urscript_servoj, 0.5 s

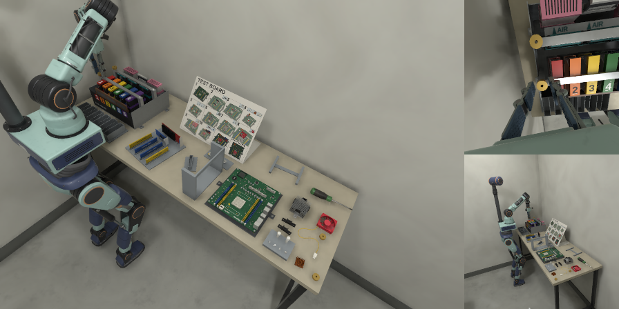R joints -6 55 57 91 -51 63 68, 434 366 189, 0 0 -100, 14 -99 0, 36. Torso joints 405. Base. Camera -302 -895 1009, 61 31 -73, 55 -83 11
servoj([-0.1031, 0.9660, 0.9935, 1.5850, -0.8843, 1.0947, 1.1908])
rq_move(189)
set_torso([0.405])
set_base([0.000, 0.000, 0.0000])

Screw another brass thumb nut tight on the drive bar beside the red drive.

servoj([-0.0260, 1.0931, 1.1731, 1.5867, -1.0615, 1.2123, 0.1311])
set_torso([0.407])
